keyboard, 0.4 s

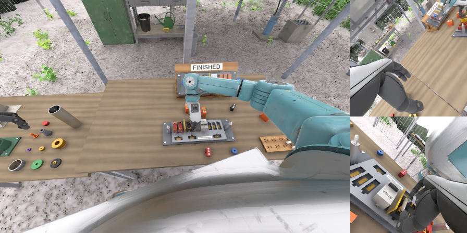R 98 537 300, 0 100 -3, 5 -3 -100, 28, tips 16 17 107, 16 75 108, 7 44 64. L -487 324 134, 0 100 1, -21 1 -98, 66, tips 15 -6 124, 21 -88 125, 4 -87 125. Base. Head -18 57. Camera 587, 0 84 55, 100 0 0

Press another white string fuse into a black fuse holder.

R> r5 x1 middle -1 0 8
